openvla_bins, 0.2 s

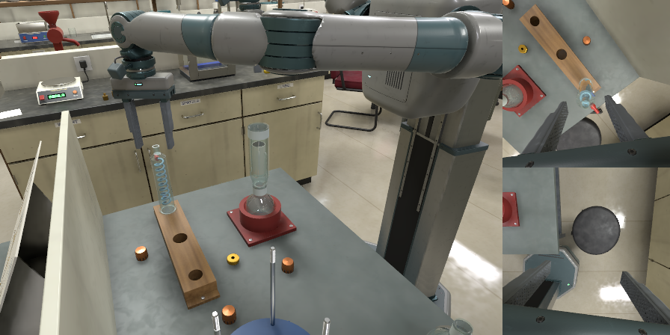R 0 -342 1090, 3 87 50, -28 -47 84, 128. L -238 -61 810, 3 87 49, -100 -2 9, 68. Base. Camera 1381, -3 -87 -50

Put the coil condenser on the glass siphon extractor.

128 128 128 128 128 128 255 129 151 141 129 128 128 136 128 128 128
